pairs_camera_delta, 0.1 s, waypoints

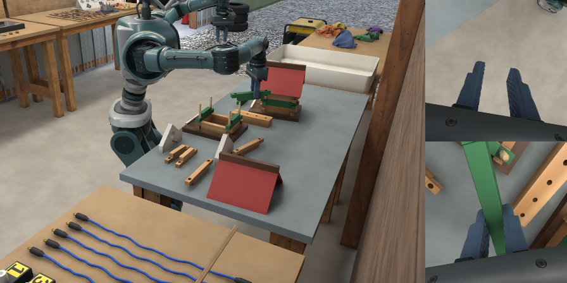R 174 -195 1598, -3 88 47, -31 -45 83, 17. L 45 -521 1970, -4 88 48, -94 14 -32, 28. Base. Camera 736, 4 -88 -47

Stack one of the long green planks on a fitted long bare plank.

R: position x=-33 y=-18 z=+1 rotation rx=-0.7 ry=+12.8 rz=+7.4 grip=-17 | L: position x=+0 y=+0 z=+0 rotation rx=-0.7 ry=+0.3 rz=+0.4 | base forward=+0 left=+0 turn_left=+0.0
